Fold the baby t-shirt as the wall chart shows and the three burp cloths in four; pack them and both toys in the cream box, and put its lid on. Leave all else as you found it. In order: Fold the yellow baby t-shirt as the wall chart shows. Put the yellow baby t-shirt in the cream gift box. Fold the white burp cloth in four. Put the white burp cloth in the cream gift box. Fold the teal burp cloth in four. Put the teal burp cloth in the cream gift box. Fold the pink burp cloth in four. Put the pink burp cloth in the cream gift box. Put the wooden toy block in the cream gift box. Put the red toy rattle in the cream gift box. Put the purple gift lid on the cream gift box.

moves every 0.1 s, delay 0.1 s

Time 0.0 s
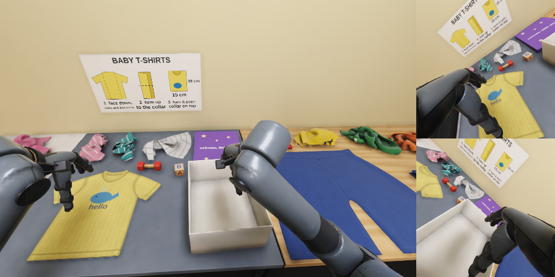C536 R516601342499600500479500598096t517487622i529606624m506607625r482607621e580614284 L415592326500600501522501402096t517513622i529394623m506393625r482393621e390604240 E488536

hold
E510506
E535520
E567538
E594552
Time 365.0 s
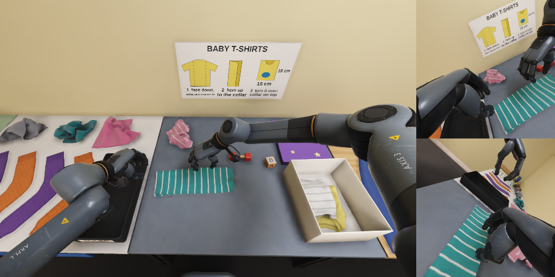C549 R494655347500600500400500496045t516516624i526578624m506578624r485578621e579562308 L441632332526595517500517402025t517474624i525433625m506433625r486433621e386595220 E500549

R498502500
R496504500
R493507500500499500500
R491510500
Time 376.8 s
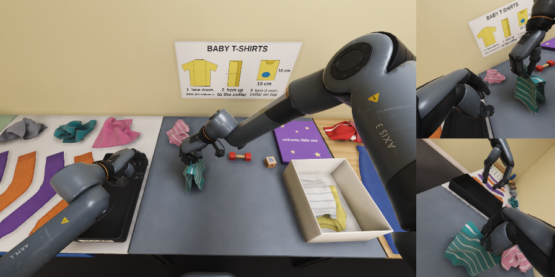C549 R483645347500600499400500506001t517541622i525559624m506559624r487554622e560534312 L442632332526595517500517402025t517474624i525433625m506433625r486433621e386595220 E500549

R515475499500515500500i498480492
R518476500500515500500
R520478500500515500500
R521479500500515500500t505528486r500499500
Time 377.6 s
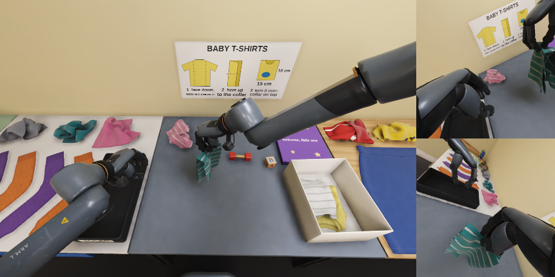C549 R499625348500600499414500550001t516541622i524558625m506559625r487553621e581520303 L441632332526595517500517402025t517474624i525433625m506433625r486433621e386595220 E500549

R521489500500515500500e522498487
R521490500500515499500e519497487
R522490501500515499500
R523490501500515500500
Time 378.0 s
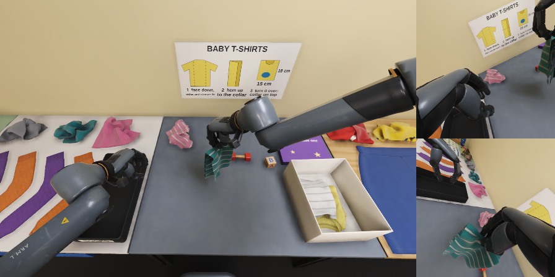C549 R508620348500600500427500569001t515541622i524557624m506559625r487553621e591520297 L441632332526595517500517402025t517474624i525433625m506433625r486433621e386595220 E500549

R524490501500515500500e520501484
R525491501499515500500e521504484
R525491501499515500500e520505484
R526492501500515500500
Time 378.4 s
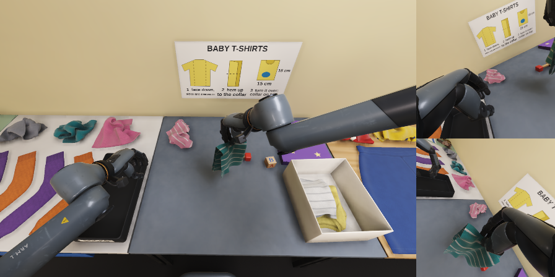C549 R518616348500600499445500583000t515541622i524557624m506559625r487552621e600520290 L442632332526595517500517402025t517474624i525433625m506433625r486433621e386595220 E500549

R527493501500515499500
R527493501500515499500
R528494502500515499500
R529495502500515500500
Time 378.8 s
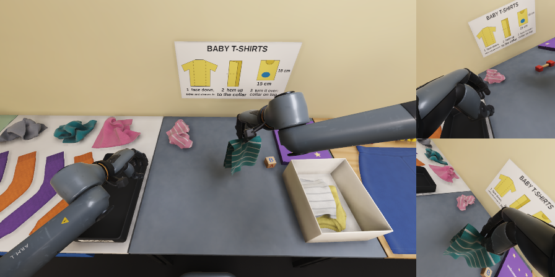C549 R531612349500600499467501595000t514541622i524557624m506559625r487552621e608521281 L441632332526595517500517402025t517474624i525433625m506433625r486433621e386595220 E500549

R529496502500514500500
R526498501500513500500
R522499501500511499500e508505490
R517499501500508499500e507507492
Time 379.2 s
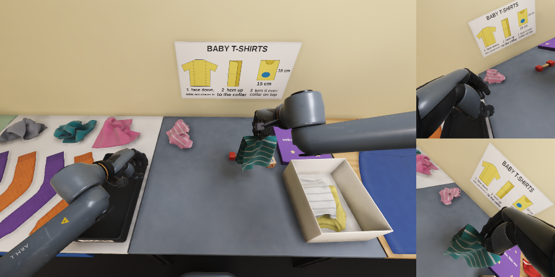C549 R542611350499600500485500599000t514541622i524557624m506559625r487552621e611522276 L441632332526595517500517402025t517474624i525433625m506433625r486433621e386595220 E500549

R511499501500506500500t507528486e506506494
R505500501
hold
R500500500
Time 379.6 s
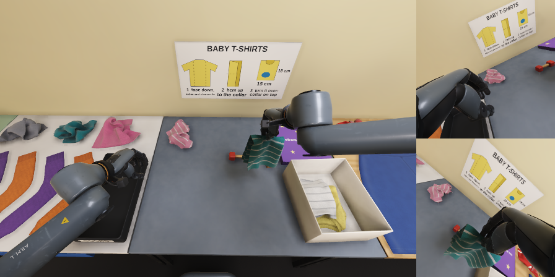C549 R547611350500600500494500600000t514541622i524557624m506559625r487552621e614524274 L441632332526595517500517402025t517474624i525433625m506433625r486433621e386595220 E500549

hold
hold
hold
hold
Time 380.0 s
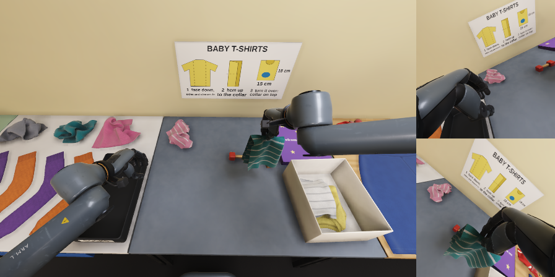C549 R547611350500600500494500600000t514541622i524557624m506559625r487552621e614524274 L441632332526595517500517402025t517474624i525433625m506433625r486433621e386595220 E500549

hold
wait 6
R503500502
R508499504
R513499507500501500500
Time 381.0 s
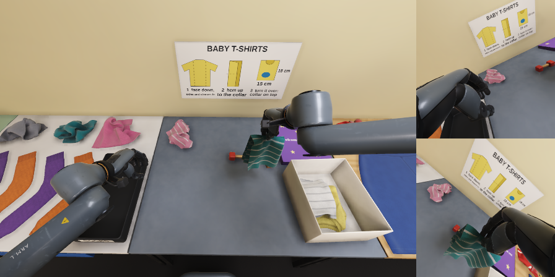C549 R548611351500600500494500600000t514541622i524557624m506559625r487552621e614524274 L441632332526595517500517402025t517474624i525433625m506433625r486433621e386595220 E500549

R517499509
R520499510
R523498511
R523498512
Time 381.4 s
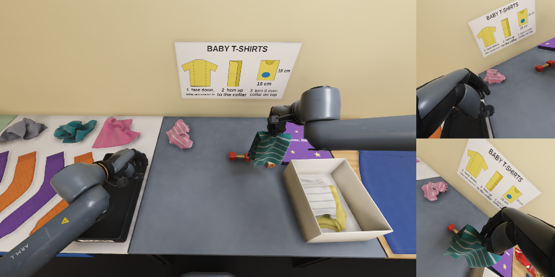C549 R554611354500600500495500600000t514541622i524557624m506559625r487552621e615525271 L441632332526595517500517402025t517474624i525433625m506433625r486433621e386595220 E500549

R524498512
R523499511
R523499510500501499500
R523499510
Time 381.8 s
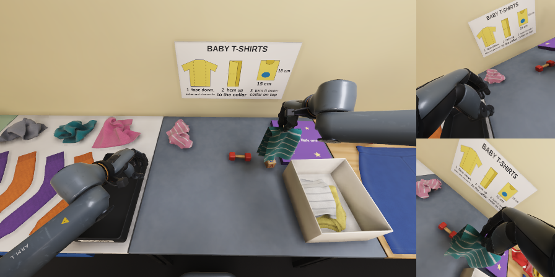C549 R564610359500600500495500600000t514541622i524557624m506559625r487552621e617525268 L441632332526595517500517402025t517474624i525433625m506433625r486433621e386595220 E500549

R522499510
R522499509
R523499508
R523500508
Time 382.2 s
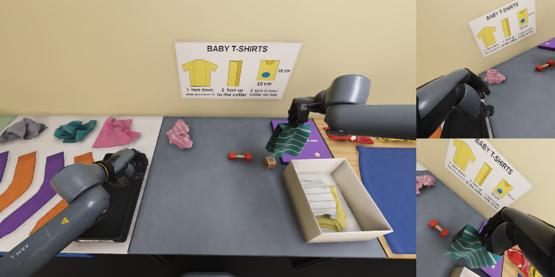C549 R575610364500600500496501600000t514541622i524557624m506559625r487552621e618526266 L441632332526595517500517402025t517474624i525433625m506433625r486433621e386595220 E500549

R522500508
R521500508501501500500
R521499507
R522499507
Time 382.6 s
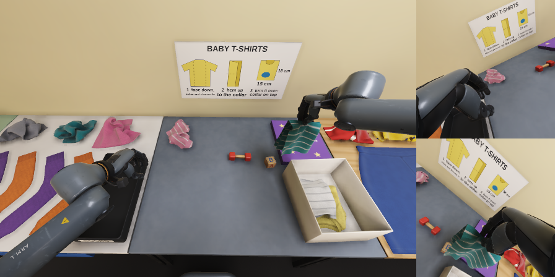C549 R585610368500600500496500600000t514541622i524557624m506559625r487552621e618526266 L441632332526595517500517402025t517474624i525433625m506433625r486433621e386595220 E500549

R522500506
R523502506
R524504506
R525508506
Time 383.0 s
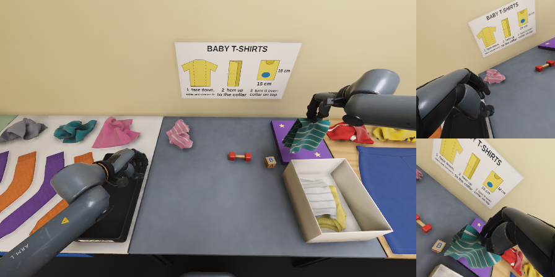C549 R593610370500600500496500600000t514541622i524557624m506559625r487552621e618526266 L441632332526595517500517402025t517474624i525433625m506433625r486433621e386595220 E500549

R526512506
R524515505e500508506
R519516504
R512517502
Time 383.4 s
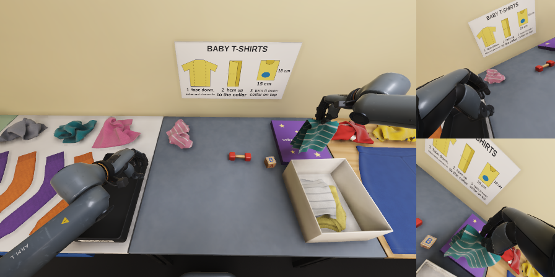C549 R604615373500600500496500600000t514541622i524557624m506559625r487552621e618528267 L441632332526595517500517402025t517474624i525433625m506433625r486433621e386595220 E500549

R506517499
R503520493501501500500
R501521489502500500500
R500521485503500500500
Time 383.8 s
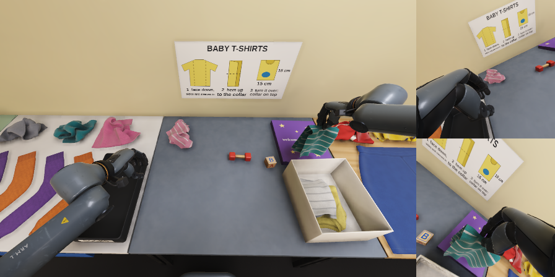C549 R608623372500600501497499600000t514541622i524557624m506559625r487552621e619531269 L442632332526595517500517402025t517474624i525433625m506433625r486433621e386595220 E500549

R500519482503500500500
R501517480503500500500
R500514480503500500500
R500512479503500500500
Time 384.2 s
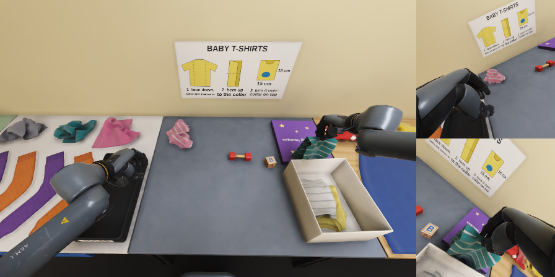C549 R608632364500600505497495600000t514541622i524557624m506559625r487552621e622537262 L441632332526595517500517402025t517474624i525433625m506433625r486433621e386595220 E500549

R500511478503500500500
R500511477503500500500
R499511477503500500500
R500511477
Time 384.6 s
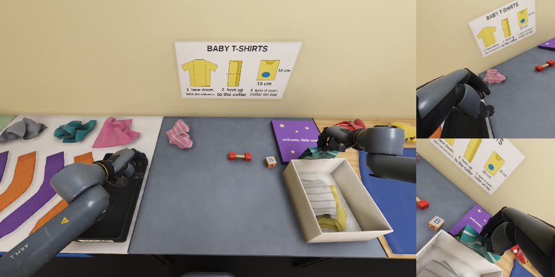C549 R608636356501600509497491600000t514541622i524557624m506559625r487552621e624539255 L441632332526595517500517402025t517474624i525433625m506433625r486433621e386595220 E500549

R500510477502500500500
R499510477
R500510476501499501500
R500509477501499501500
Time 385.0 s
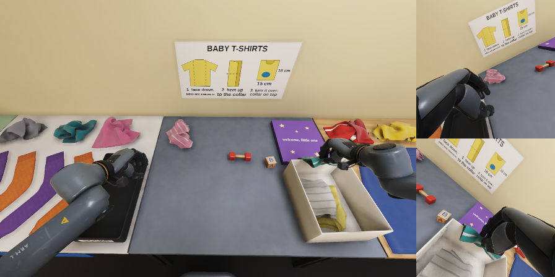C549 R608641346501599512497488599000t514541622i524557624m506559625r487552621e626541248 L441632332526595517500517402025t517474624i525433625m506433625r486433621e386595220 E500549

R500510476
R499511478
R499512479r500499499
R500513480499500500500
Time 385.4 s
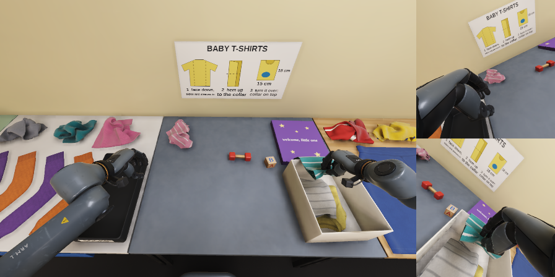C549 R607645336500599513497487599000t514541622i524557624m506559625r487552621e626540244 L441632332526595517500517402025t517474624i525433625m506433625r486433621e386595220 E500549

R500514480498500500500
R499515481498500500500
R500516481497500500500
R500517482497500501500
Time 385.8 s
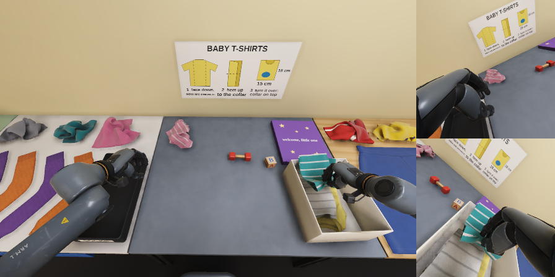C549 R608651328501599511497489599000t514541622i524557624m506559625r487552621e626540242 L441632332526595517500517402025t517474624i525433625m506433625r486433621e386595220 E500549

R500517482496500500500
R500517483496500500500
R500517484496500500500
R500516485496500500500
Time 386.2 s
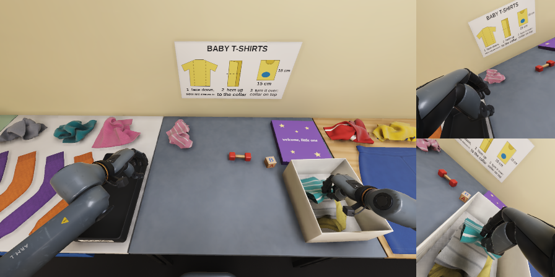C549 R608658320500600506497494600000t514541622i524556624m506559625r487552621e627542241 L441632332526595517500517402025t517474624i525433625m506433625r486433621e386595220 E500549

R500514487496500500500
R501511490497500500500i498482492
R501508493498500500500
hold
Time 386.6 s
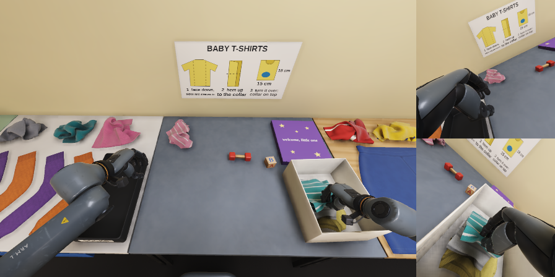C549 R608664314500600501497499600000t514541622i524556624m506559625r487552621e627545241 L441632332526595517500517402025t517474624i525433625m506433625r486433621e386595220 E500549

hold
hold
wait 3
R500501499
R500502499
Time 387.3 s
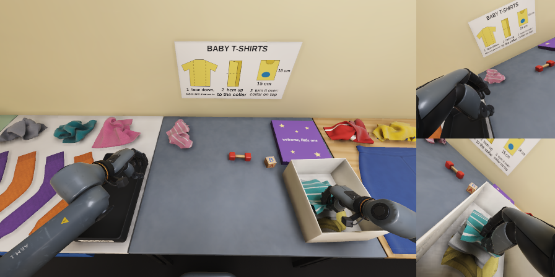C549 R608665313500600500497500600000t514541622i524556624m506559625r487552621e627546241 L441632332526595517500517402025t517474624i525433625m506433625r486433621e386595220 E500549

R500504499
R500505498
R500505498
R500505498
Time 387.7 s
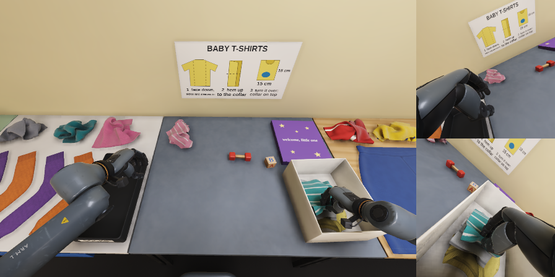C549 R608667313500600500497500600000t514541622i524556624m506559625r487552621e627547241 L441632332526595517500517402025t517474624i525433625m506433625r486433621e386595220 E500549

R501504498
R501503498
hold
hold
